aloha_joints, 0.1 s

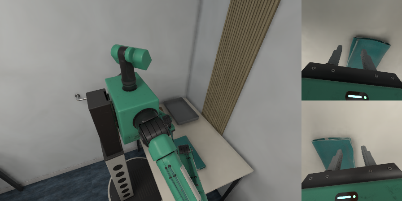R joints 9 62 -59 136 27 -80 -17, 300 -265 96, 17 -2 -99, -98 7 -17, 50. L joints 28 20 -79 121 23 -103 -9, 324 3 98, 17 -1 -99, 98 -6 17, 50. Torso joints 724. Base. Camera -105 -644 1080, 31 72 -62, 91 -41 -2
[0.493, 0.348, -1.375, 2.105, 0.394, -1.793, -0.163, 0.46, 0.164, 1.076, -1.035, 2.377, 0.463, -1.402, -0.300, 0.45, 0.724, 0.000, 0.000, 0.000]

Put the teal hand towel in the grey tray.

[0.495, 0.345, -1.374, 2.097, 0.395, -1.789, -0.166, 0.46, 0.167, 1.071, -1.036, 2.370, 0.464, -1.402, -0.303, 0.45, 0.724, 0.000, 0.000, 0.000]
